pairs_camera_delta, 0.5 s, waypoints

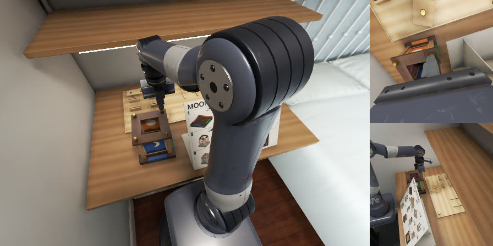R -94 -68 610, 0 60 80, 96 -22 17, 0. Base. Camera 654, 0 -60 -80

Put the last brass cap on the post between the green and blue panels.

position x=+36 y=-31 z=+11 rotation rx=+0.0 ry=-0.1 rz=+0.1 grip=+27 | base forward=+0 left=+0 turn_left=+0.0
